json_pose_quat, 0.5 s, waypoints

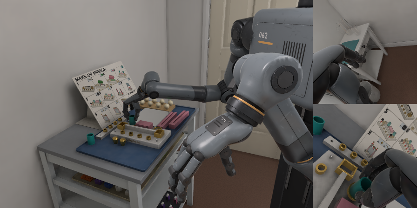R 475 -500 854, 3 1 -100, 74 -68 2, 23, tips 17 28 123, 25 68 124, 6 67 124, -14 43 57. L 453 203 1042, 0 0 -100, -100 0 0, 96, tips 17 13 122, 29 -106 123, 6 -107 125, -18 -107 121. Camera 627 522 1346, -24 -89 -38, -96 28 -4
{"right": {"position": [0.475, -0.500, 0.854], "rotation": [0.003, 0.915, 0.403, 0.015], "gripper": 0.023, "thumb": [0.017, 0.028, 0.123], "index": [0.025, 0.068, 0.124], "middle": [0.006, 0.067, 0.124], "ring": [-0.014, 0.043, 0.057]}, "left": {"position": [0.453, 0.203, 1.042], "rotation": [0.000, -0.707, 0.707, 0.000], "gripper": 0.096, "thumb": [0.017, 0.013, 0.122], "index": [0.029, -0.106, 0.123], "middle": [0.006, -0.107, 0.125], "ring": [-0.018, -0.107, 0.121]}}

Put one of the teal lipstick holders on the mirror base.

{"right": {"position": [0.475, -0.500, 0.848], "gripper": 0.008, "thumb": [0.018, 0.041, 0.119], "index": [0.024, 0.060, 0.122], "middle": [0.006, 0.061, 0.122], "ring": [-0.013, 0.043, 0.056]}}
